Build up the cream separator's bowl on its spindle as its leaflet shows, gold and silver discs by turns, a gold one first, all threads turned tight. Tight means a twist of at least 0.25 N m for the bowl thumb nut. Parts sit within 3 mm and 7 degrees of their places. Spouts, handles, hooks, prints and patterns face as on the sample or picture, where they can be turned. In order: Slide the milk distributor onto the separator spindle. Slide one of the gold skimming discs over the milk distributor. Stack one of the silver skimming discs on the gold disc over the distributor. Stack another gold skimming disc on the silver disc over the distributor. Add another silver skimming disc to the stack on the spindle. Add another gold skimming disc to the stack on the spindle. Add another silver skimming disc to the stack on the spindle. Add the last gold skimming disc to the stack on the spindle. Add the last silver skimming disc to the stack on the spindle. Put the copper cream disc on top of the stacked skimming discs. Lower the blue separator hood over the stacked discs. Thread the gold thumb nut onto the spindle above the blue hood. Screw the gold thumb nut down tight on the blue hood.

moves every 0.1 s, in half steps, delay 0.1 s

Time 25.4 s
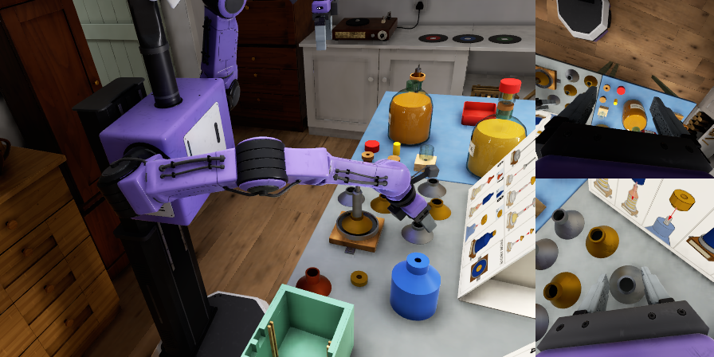C533 R576684457550584524543500410057e481600411 L532599577500600500531500595094e465546526

R498500500500500500460
R498500500500500500460
R500500500500500500460
R500500500500500500490
R500496500500500500490
R496472501500500500490
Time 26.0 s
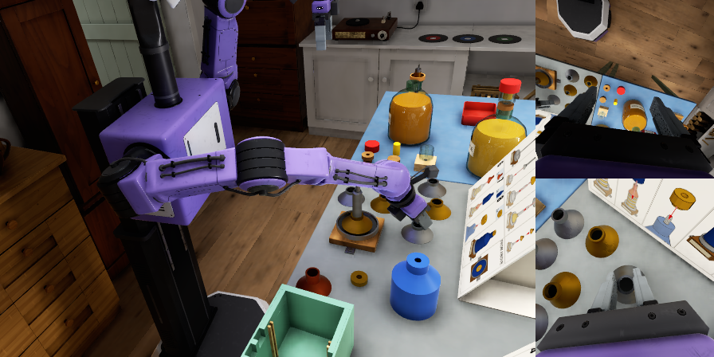C533 R576684457550584524543500410030e481600411 L532599577500600500531500595094e465546526

R489442502
R475408506498496500500
R458388511500494500500
R444376517500492500500
R436374517500492502500
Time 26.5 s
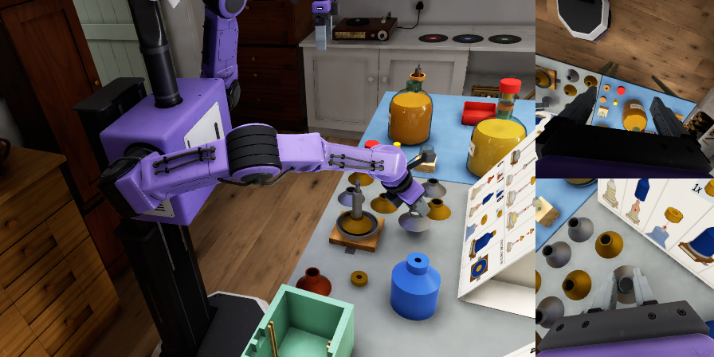C533 R573671458550583524544500410030e478591408 L532599577500600500531500595094e465546526

R436372517500492502500e443414476
R434374515500490502500e441422478
R430380516500490500500
R422394517500490500500
R410420517
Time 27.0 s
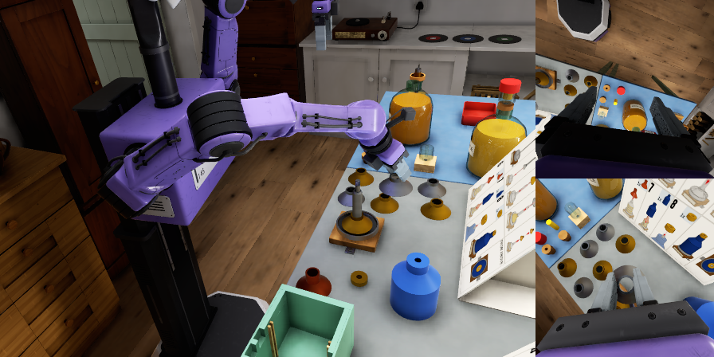C533 R558642461548583527550500413030e463570402 L532599577500600500531500595094e465547526

R404450514500494502500
R411484509
R428508504500496502500
R452520498
R472518497
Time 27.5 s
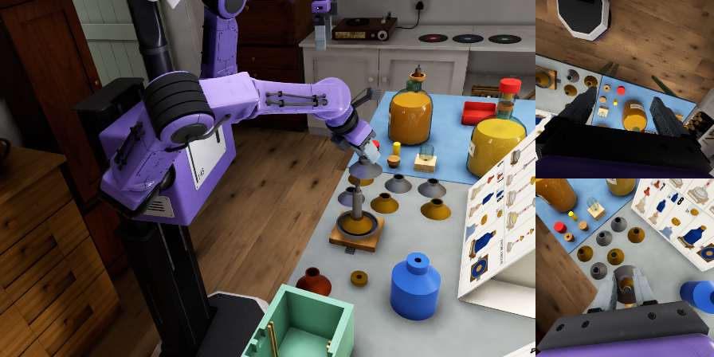C533 R541635464547584529552500415030e453563398 L532599577500600500531500595094e465547526

R486512498
hold
hold
hold
R500508500
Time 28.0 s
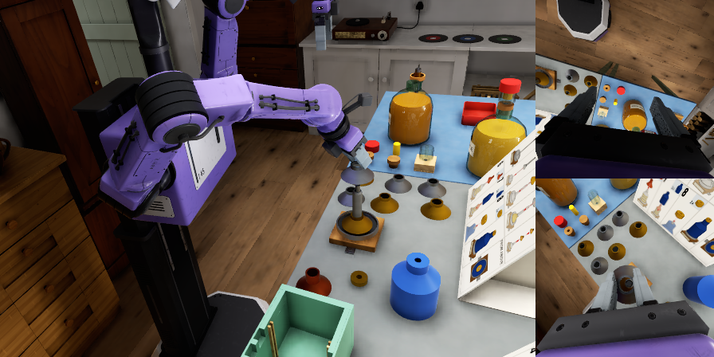C533 R538637463546584529553500415030e452563396 L532599577500600500531500595094e465547526

R500520498
R500544498e512504510
R500566498e519506518
R500580500
R500580500
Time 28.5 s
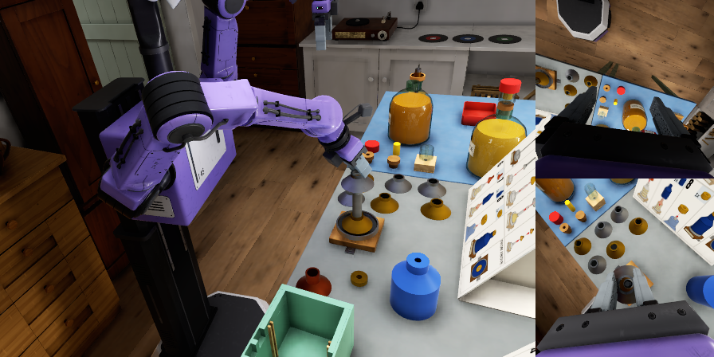C533 R538645463546584529553500415030e454563398 L532599577500600500531500595094e465547526

R500570500
R500562500
R498568500
R498576500
R498580500e530510548
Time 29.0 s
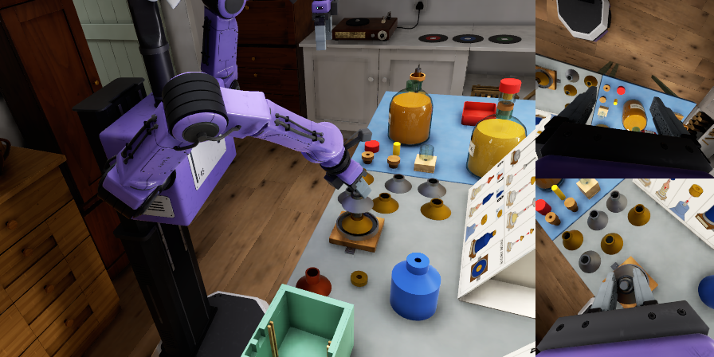C533 R538662463546584529553500415030e460566404 L532599577500600500531500595094e465547526

R500574500e528508552
R500554498e520506546
R500534498
R498518500
hold
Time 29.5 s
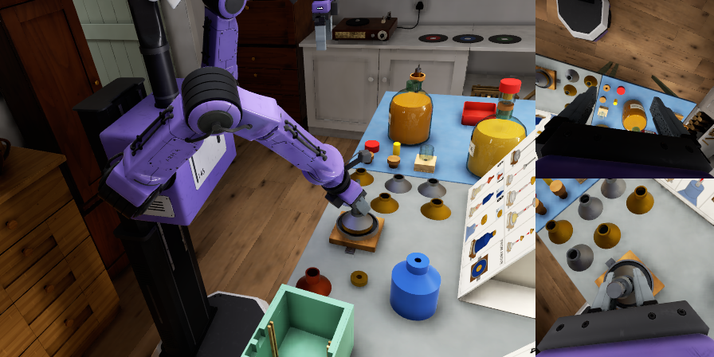C533 R538673463546584529553500415030e464568411 L532599577500600500531500595094e465547526

R500502500
hold
hold
hold
R500498500500500500527 L518522491501492504500
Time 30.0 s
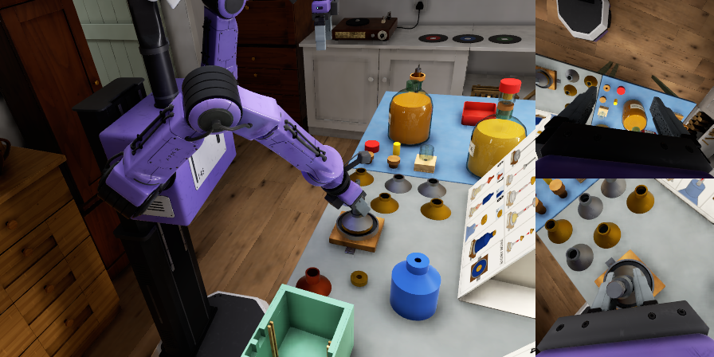C533 R538673463547584529553500415030e465568412 L532599577500600500531500595094e465547526

R496496497 L534544480503482509500
R480490486500500502500 L550574460504470513500
R458486470497500504500 L552590444503460517500
R430484447494498509500 L544600424503456519500
R409486427489496516500 L528600409501456518464e555540453
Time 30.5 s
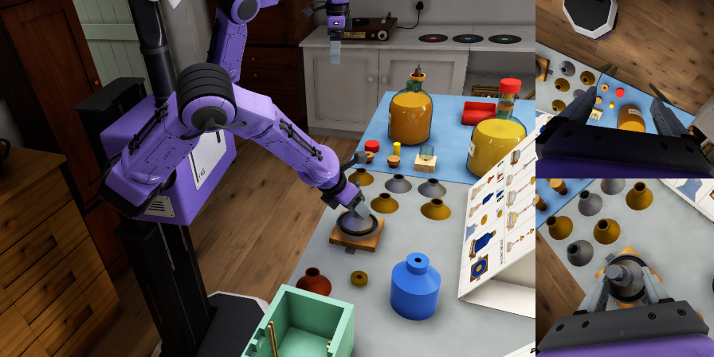C533 R532671459545585528553500415057e460564409 L541614569490600501510500600094e476551522

R395490413486494522500 L516598397499456518500e537532460
R393492406486492524500 L509596392499456520500e525518482
R391494404486492524500 L505592387497454520500e520510501
R393494406484494524500 L503590389497454520500e520506512
R391490406484494524500 L505588387495454519500e527512509
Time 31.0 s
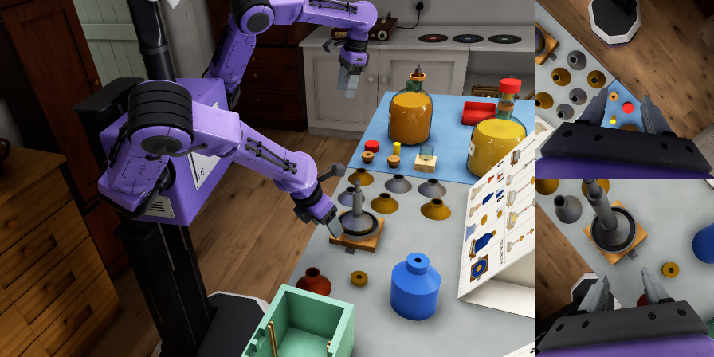C533 R513670441532592522557500418057e448563391 L543633548478597496480499598058e482556517

R395486406484494524500 L508586384493456517500e534514514
R410482411486494524500 L513586380491456517500e541522509
R434478415486494522500 L515584379489456516500e546532502
R472474414486494520500 L523582380489454516500e550540492
R508470410486494520500 L529582381487454516500e552548491
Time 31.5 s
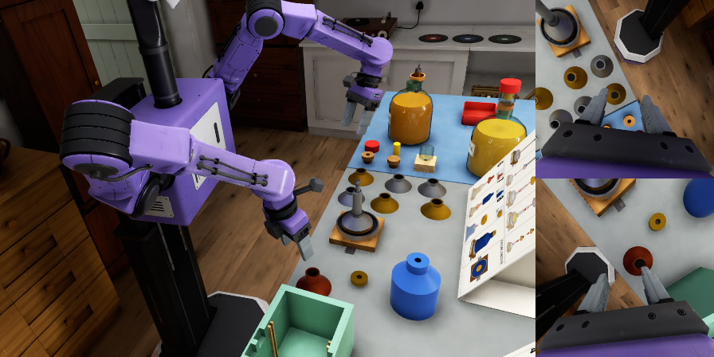C533 R493665421516598512560500420057e427563378 L546653521467593481447499585058e492562518

R543468404484494520500 L535580382485454514500e554552491
R564468402484494520500 L541580383485454514500
R568472414485496518500 L545578384484454511500
R558476433487496516500 L548576389484456511500
R537486460 L542564408486466508500
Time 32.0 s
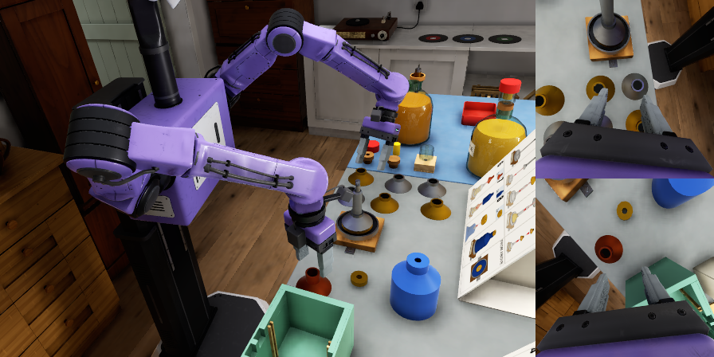C533 R503660403503600503563500422057e431564378 L553668498467587463424499565058e501571517

R518492481 L535552429491478503500
L526534456
L515522474
L508510489
hold
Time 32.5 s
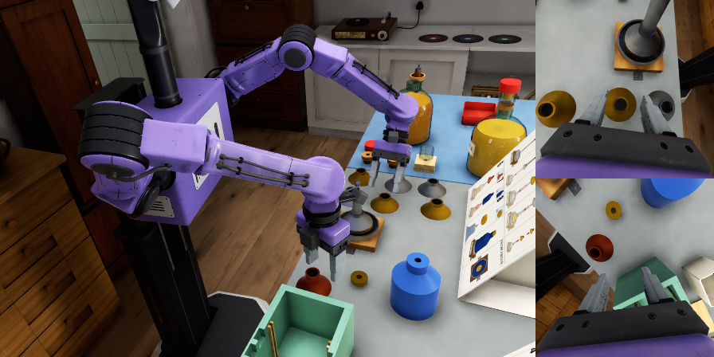C533 R507658399500600500564500423057e435565379 L558678486470584455416500555058e508581516

hold
L502500500
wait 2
L502514500
L502526500e509522493
L502534500500500502500
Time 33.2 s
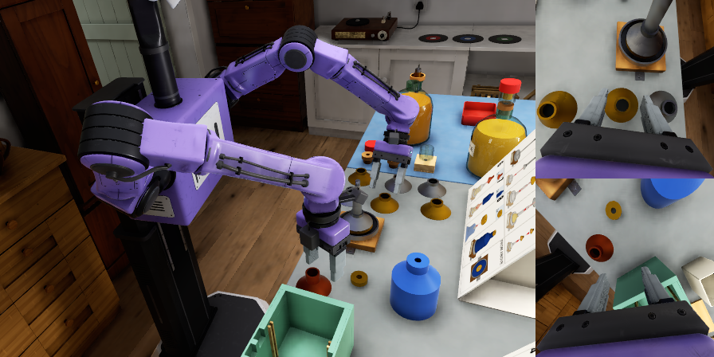C533 R507658399500600500564500423057e435565379 L559678486470584455416500555058e508582516

L500532500
hold
hold
L500502500
L500500500500500500460
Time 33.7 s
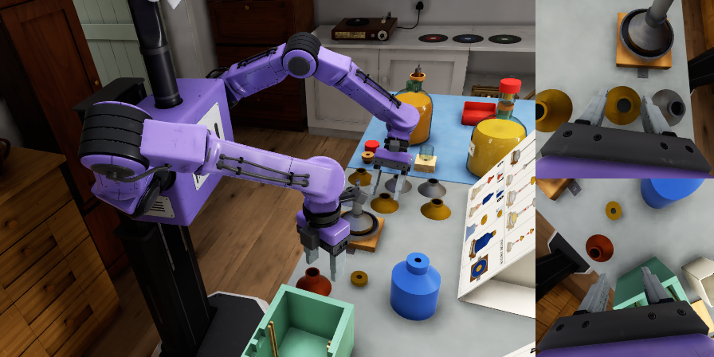C533 R507658399500600500564500423057e435565379 L559684486470584454416500555058e510586515

L500500500500500500460
L500500500500500500460
L500500500500500500490
L498496500500500500490
L497472495500500500490
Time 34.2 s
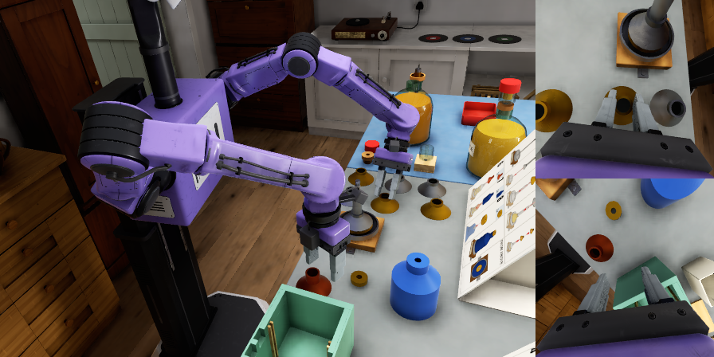C533 R507658399500600500564500423057e435565379 L559684486470584454416500555030e510586515

L492442486
L484408473500502500500
L476386461500504500500e449432487
L469374454e444426494
L466370451500504500500e444426506
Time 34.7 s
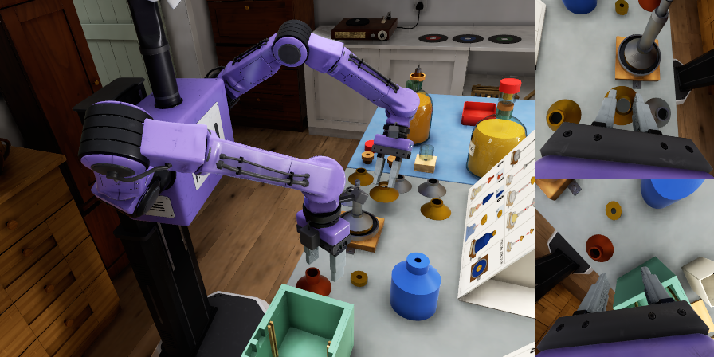C533 R507658400500600500564500423057e435565379 L557668481470584455417500556030e505578514

L462370451500504500500e443432510
L460372450
L454378447500504502500e446444517
L449388444500504502500e450452518
L443418443498504502500e455460514
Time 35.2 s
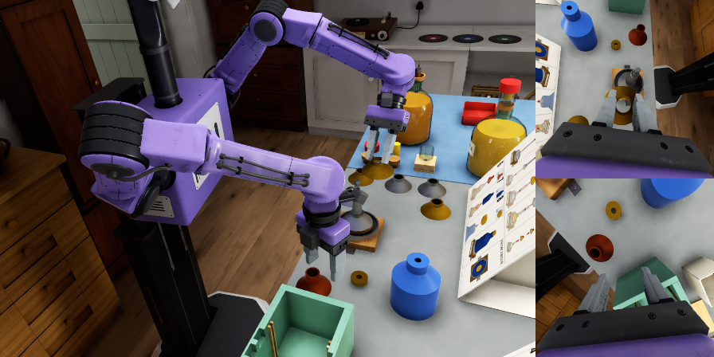C533 R507658399500600500564500423057e435565379 L548641470469584456418500558030e492563515

L440452447e461468512
L441490455e471478505
L449514465500502500500e481486505
L462524475e491494505
L476520486e499496508
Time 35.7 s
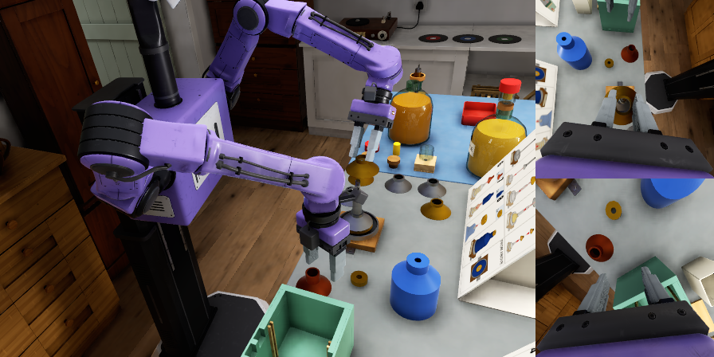C533 R507658399500600500564500423057e435565379 L535636460468584456419500559030e484556518

L487512494
hold
hold
L500500500
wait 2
L500508500500500502500
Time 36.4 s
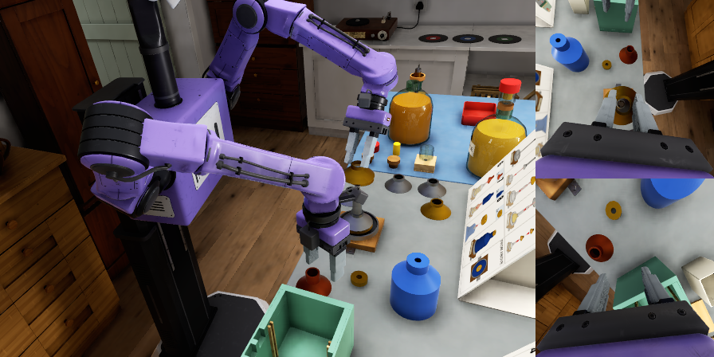C533 R507658399500600500564500423057e435565379 L534637459468584456419500559030e484556518

L500518500
L500542500
L500564500500500502500
L500578500
L500580500
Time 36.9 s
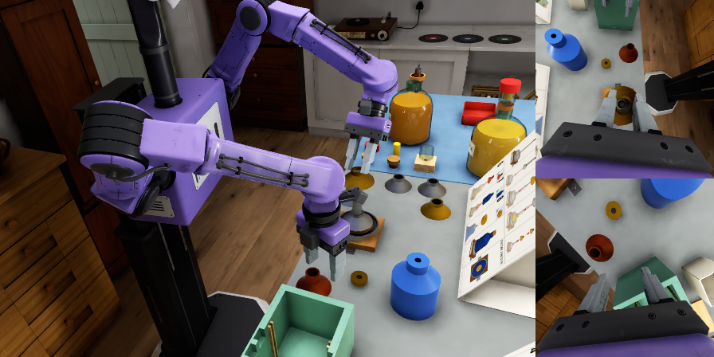C533 R507658399500600500564500423057e435565379 L534643459467583456420499559030e486558518

L500568500
L500558500
L500560500
L498570502e531528495
L500572500e533532498
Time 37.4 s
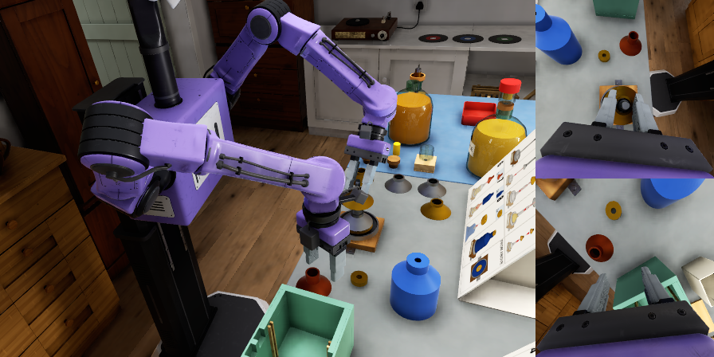C533 R507658399500600500564500423057e435565379 L534658459466583456420499559030e492563515

L500566500e529530497
L500550500e521524496
L500532500
L500516500
L500506500
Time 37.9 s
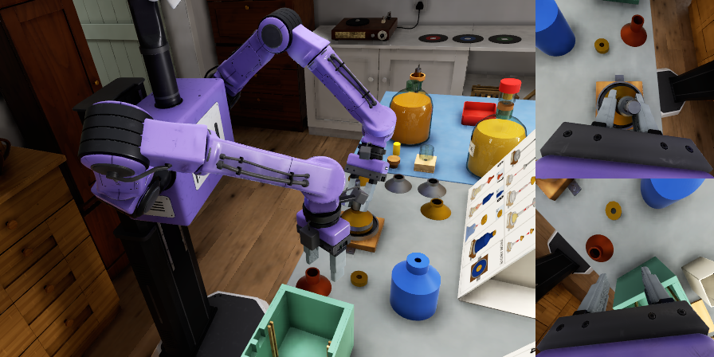C533 R507658399500600500564500423057e435565379 L534671459466583456419499559030e498570514

hold
hold
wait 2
L500496500502500500527
L501494504
L513488520500498500500
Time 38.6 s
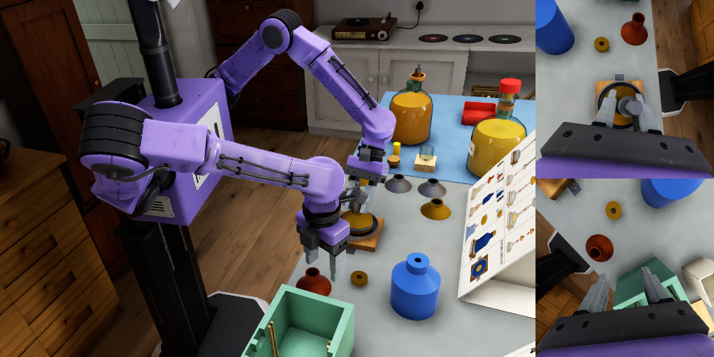C533 R507658399500600500564500423057e435565379 L534671459466583456419499559035e498570514

L527486541500496500500
L546492571500486500500
L557502593500476498500
L552512609500470498500
L541520615500468498500e511488555
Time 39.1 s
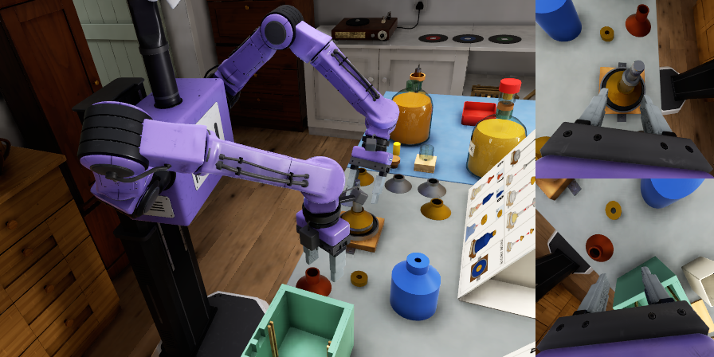C533 R507658399500600500564500423057e435565379 L540670469470584454416499554057e500568520

L512526616500468500500e501482553
L489528612500468498500
L469524596500472498500
L463518573500478498500
L468514541
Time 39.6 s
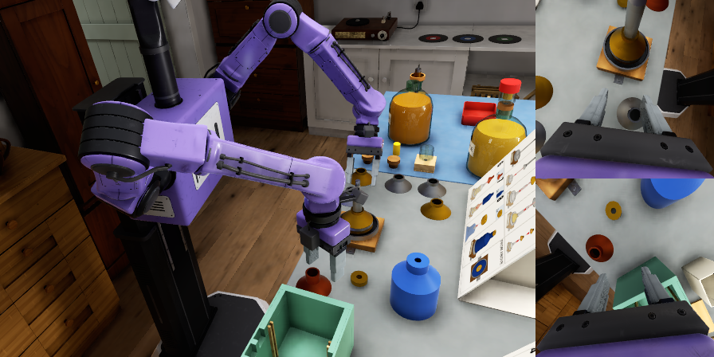C533 R507659399500600500564500423057e435565379 L543675492482584448405500533057e500564532

L479512517502494500500
L488512500
L491512494
hold
hold
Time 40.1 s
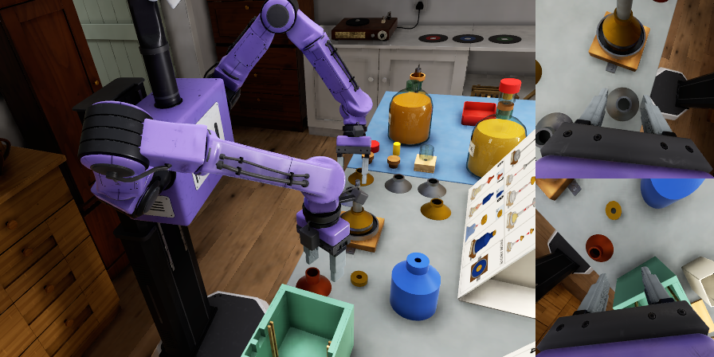C533 R507659399500600500564500423057e435565379 L539677497486584448404500527057e499563535

hold
hold
L500516500
L498528500
L498536500
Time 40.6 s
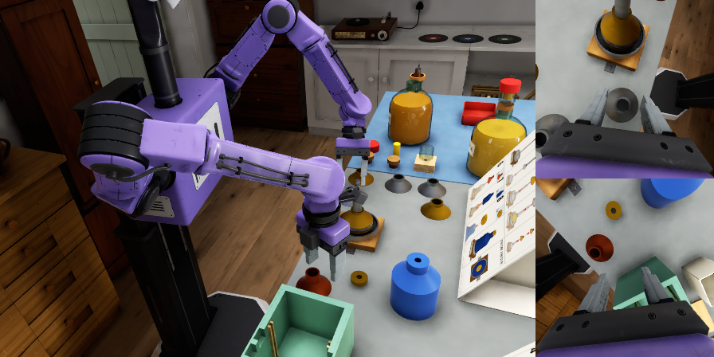C533 R507658399500600500564500423057e435565379 L538679497485584448404500527057e499563535

L500532500
L500522500
hold
hold
L498500500500500500460
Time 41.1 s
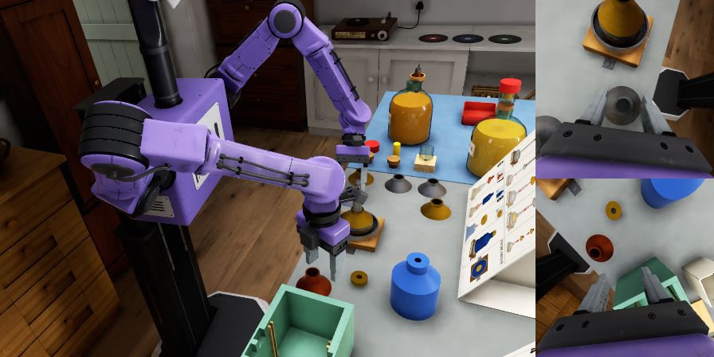C533 R507658399500600500564500423057e435565379 L538684497485584448404500527057e503567535

L500500500500500500460
L500500500500500500460
L500498500500500500490
L500494500500500500490
L501470496500502500490
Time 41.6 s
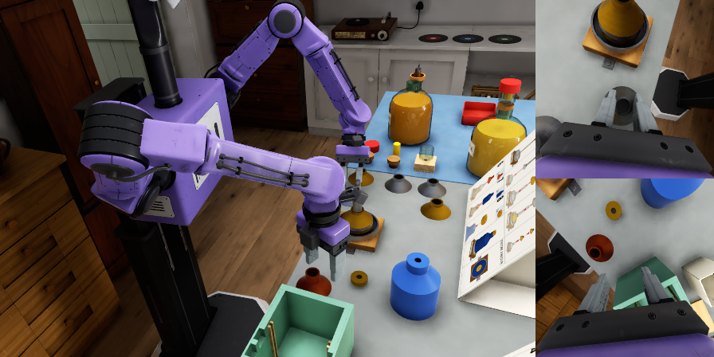C533 R507658399500600500564500423057e435565379 L538684497485584448404500527031e503566535

L504442490e468470488
L513412472500504500500e453460480
L520392453500506500500e448460473
L527382438500510500500e452466473
L530380430500510500500e458472474
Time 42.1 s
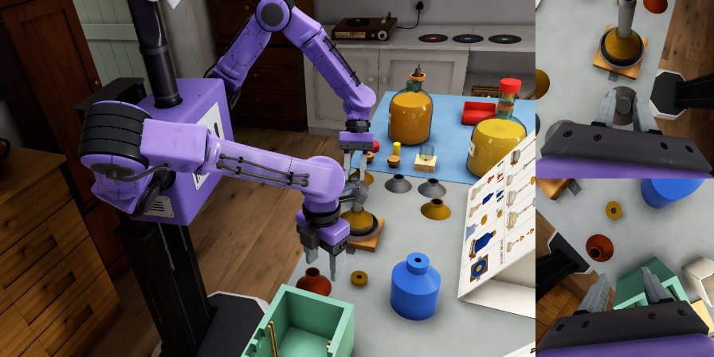C533 R507658399500600500564500423057e435565379 L540669492484584448404500529031e496561532

L525376435500510500500e461474481
L516374442498508502500e459474489
L495376438498508500500
L476388429498510500500
L460416414500510500500
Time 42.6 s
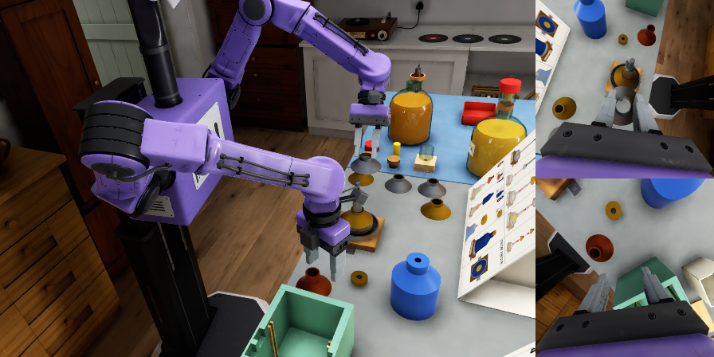C533 R507658399500600500564500423057e435565379 L543643478481584449407500536031e486554528

L455446407500508502500
L460482414500506502500
L467508431
L479520456e497508473
L488520476
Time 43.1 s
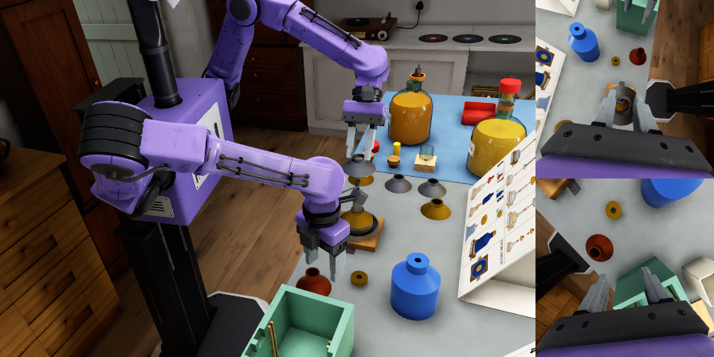C533 R507659399500600500564500423057e435565379 L535636460477584450409499541031e480553522

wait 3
L500500500
hold
hold
L500508500
L502520498
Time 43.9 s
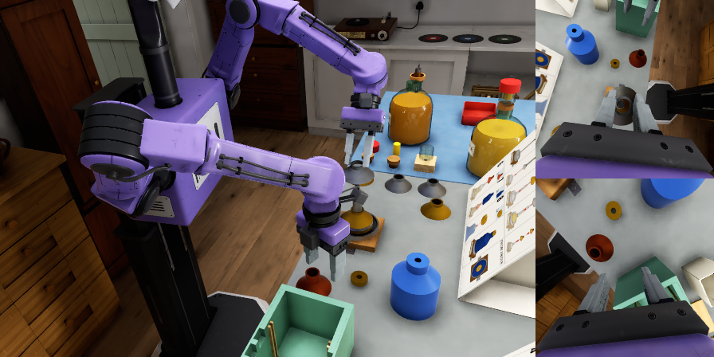C533 R507658399500600500564500423057e435565379 L534637459478584450409500540031e480553520

L502548498
L500574500
L500586500
L500584500e530526481
L500574500e528526480
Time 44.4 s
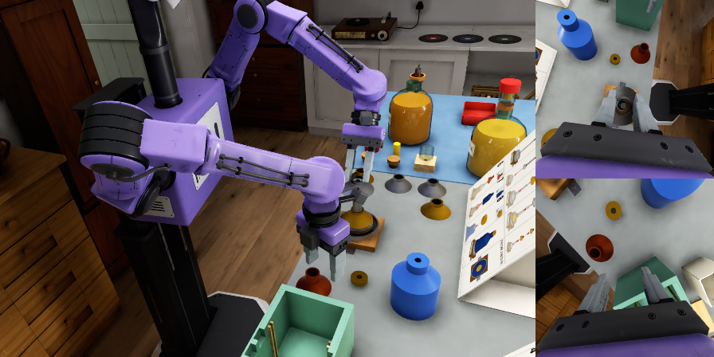C533 R507658399500600500564500423057e435565379 L534650458477584450409499541031e484556519

L500568502e525524482
L500570502
L500574500
L500562500
L500542500
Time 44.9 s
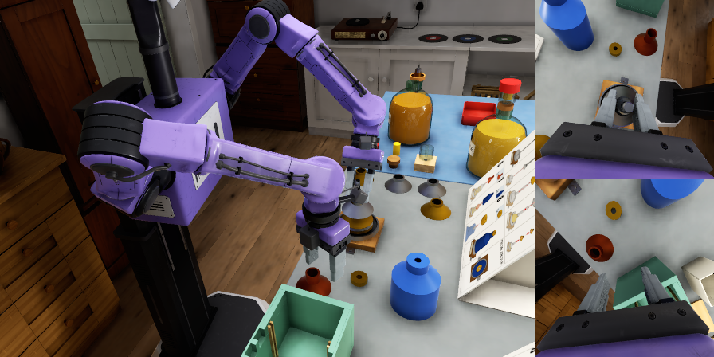C533 R507658399500600500564500423057e435564379 L534667458477584450409499541031e492564515

L500520500
hold
hold
hold
L500498500500500500526
L501494504
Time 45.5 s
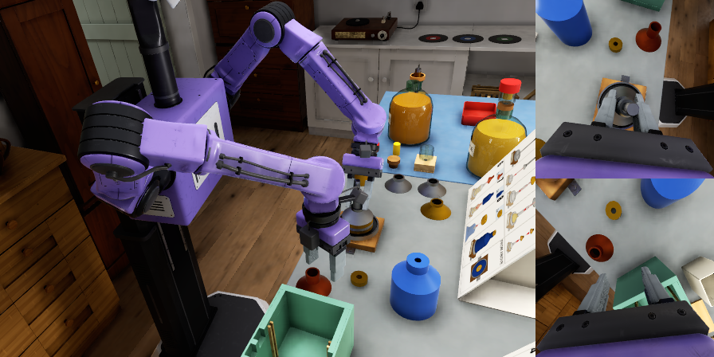C533 R507658399500600500564500423057e435564379 L534669458478584450409500540031e493565514

L510488526500498500500
L521484552500494500500
L536486585500484500500e501482541
L548490610500476500500e503482551
L558494622500470500500e508486556
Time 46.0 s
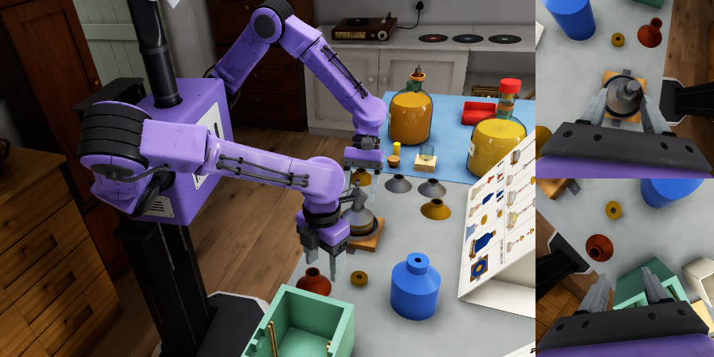C533 R507659399500600500564500423057e435565379 L539667468480584449406500535057e494562520

L566496623500468500500e514492557
L578500613500466500500e522502550
L589502597500468500500
L602502567500468500500
L610502533502470498500
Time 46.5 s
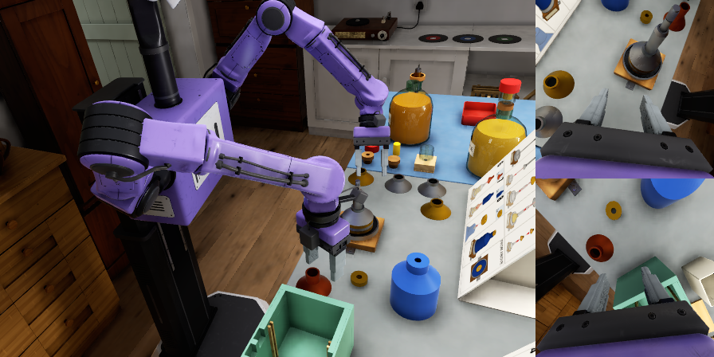C533 R507658399500600500564500423057e435565379 L555666491493583445401500513057e499563531

L619504492502470498500
L623504457500468498500
L622508430500466498500e543570453
L616512415500466498500e539578442
L601522412500468498500e533582441
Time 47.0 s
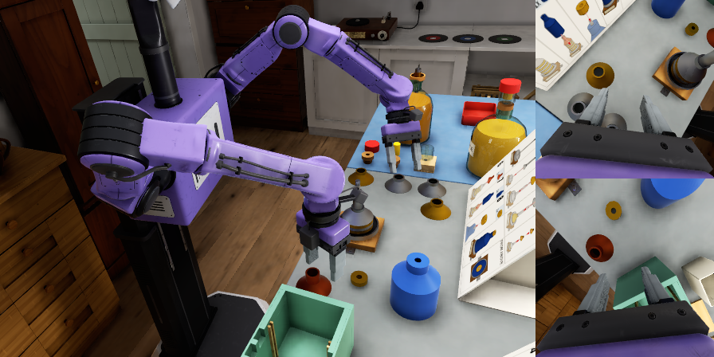C533 R507658399500600500564500423057e435565379 L577667489504584446400500492057e507573528

L584532415498470498500
L558542437498478498500
L534546459
L514540480498494500500
L504530490
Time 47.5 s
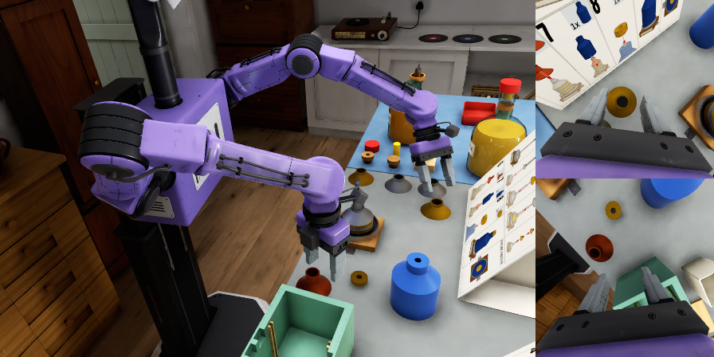C533 R507659399500600500564500423057e435565379 L594674474514584448403500474057e513589519

hold
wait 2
L498500500
hold
hold
L498514500502500500500
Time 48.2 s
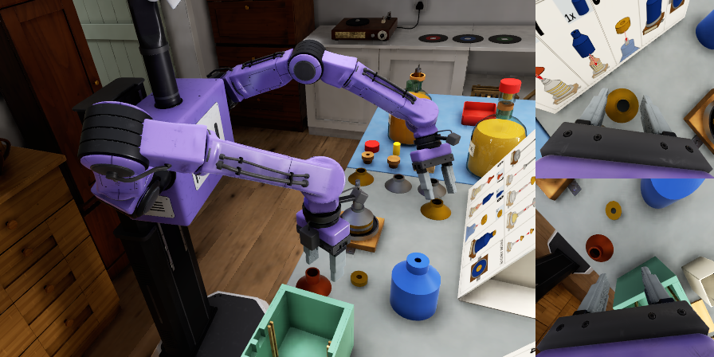C533 R507658399500600500564500423057e435565379 L594678473515584447404500473057e514592518

L496528499
L496536499
L498532500
L500522500
L500510500
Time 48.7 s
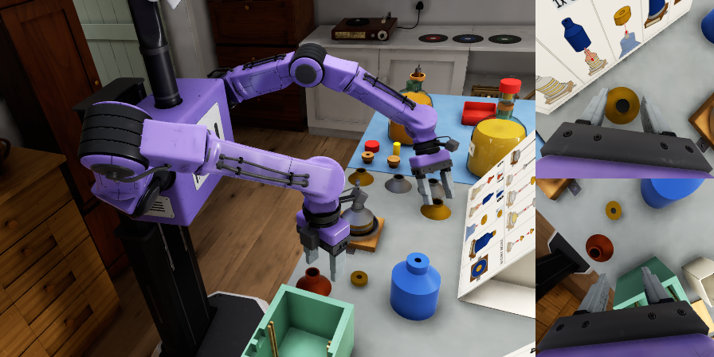C533 R507658399500600500564500423057e435565379 L593683473515584448404500473057e514594518

hold
L498500500500500498460
L500500500500500500460
L500500500500500500460
hold
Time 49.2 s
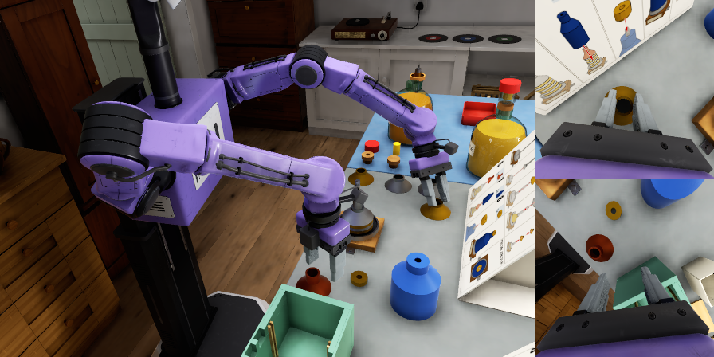C533 R507658399500600500564500423057e435565379 L593684473515584448404500473030e515595518

L498496502
L488474498500504500500
L474446496500510500500
L451416491500522500500
L427400487500536500500e459412501
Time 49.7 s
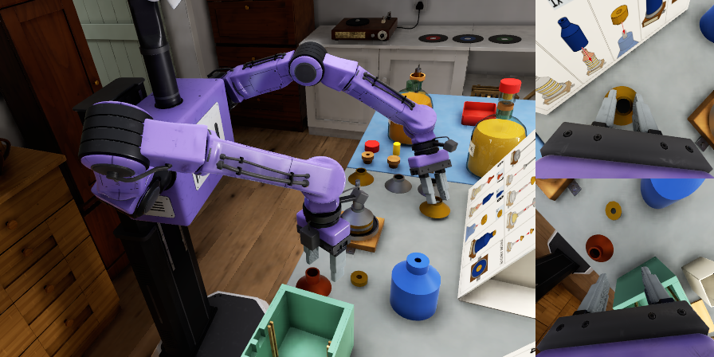C533 R507659399500600500564500423057e435565379 L592681473514584448403500475030e514592518

L410392482500544500500e451410502
L402392479500548502500e447416501
L399394474500550502500
L400394470502552502500
L400396470502552502500
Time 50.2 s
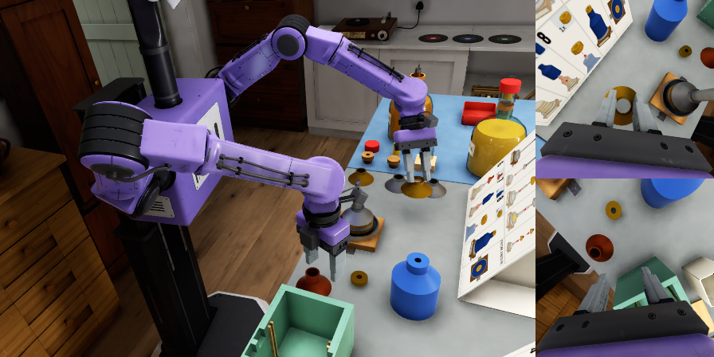C533 R507658399500600500564500423057e435565379 L575659469499584446400501503030e503573518

L398398470502550502500
L394402469500550502500
L390410469500550502500
L389434471500546502500
L395462476500540502500e452468496
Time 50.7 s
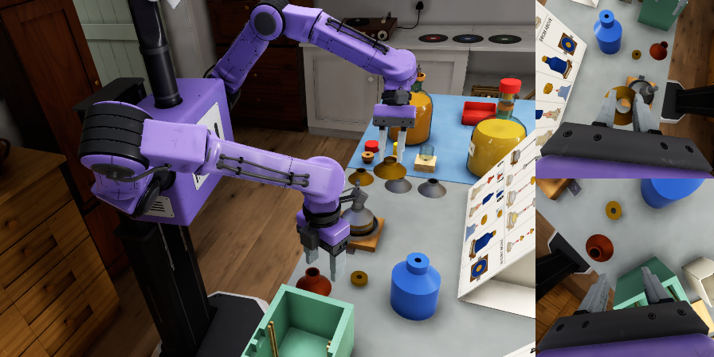C533 R507658399500600500564500423057e435565379 L553638463480584450408501538030e492561520

L410496480500530502500
L429518486500520500500
L453524492
L472520495
hold
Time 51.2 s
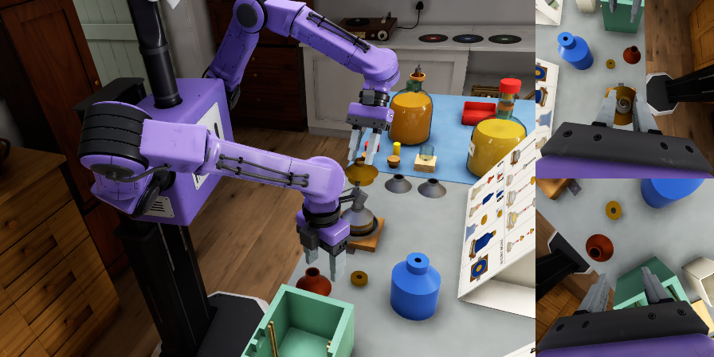C533 R507658399500600500564500423057e435565379 L535636459470584455417500556030e484556519

hold
hold
L500508500
L500520502
L500546502
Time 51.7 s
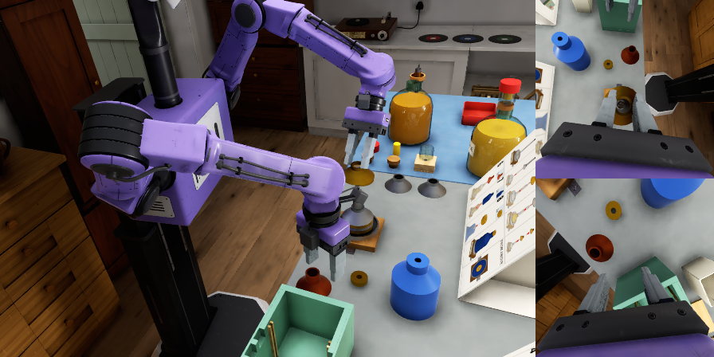C533 R507658399500600500564500423057e435565379 L534638458470584455418500557030e483556519

L500570502
L500584500
L500582500
L500572500
L498562502e531522499
